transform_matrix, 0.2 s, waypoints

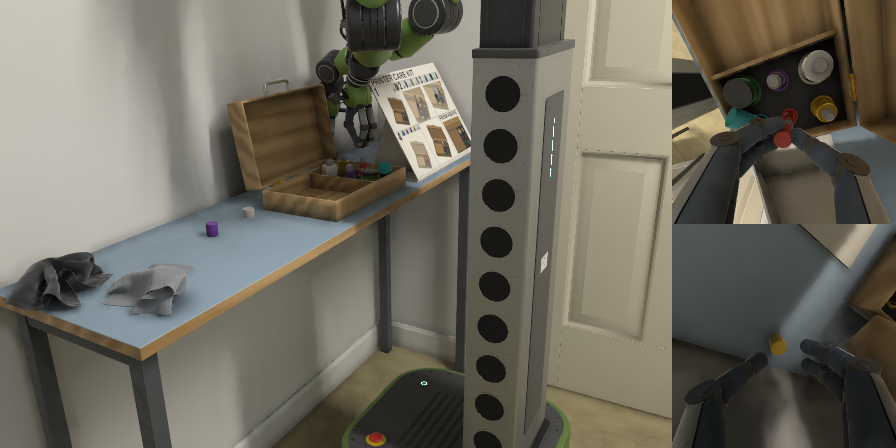R 526 -259 57, 0 24 -97, -56 81 20, 35, tips 0 -27 145, 12 26 146, -12 26 147. L 333 -136 119, -6 3 -100, 91 -40 -7, 7, tips 0 14 144, 12 -8 146, -12 -11 146. Base. Camera -477 1200 443, 53 -78 -33, -84 -54 -4
right matrix: -0.830 -0.558 0.002 0.526 -0.541 0.805 0.241 -0.259 -0.136 0.199 -0.970 0.057; gripper: 0.035; thumb: 0.000 -0.027 0.145; index: 0.012 0.026 0.146; middle: -0.012 0.026 0.147
left matrix: 0.399 0.915 -0.064 0.333 0.917 -0.398 0.026 -0.136 -0.002 -0.069 -0.998 0.119; gripper: 0.007; thumb: 0.000 0.014 0.144; index: 0.012 -0.008 0.146; middle: -0.012 -0.011 0.146
base: 0.000 0.000 0.000

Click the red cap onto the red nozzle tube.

right thumb: 0.000 -0.026 0.145; middle: -0.012 0.025 0.146
left matrix: 0.426 0.902 -0.069 0.335 0.905 -0.426 0.022 -0.147 -0.010 -0.072 -0.997 0.106; gripper: 0.000; thumb: 0.000 -0.003 0.137; index: 0.012 0.007 0.139; middle: -0.012 0.007 0.137
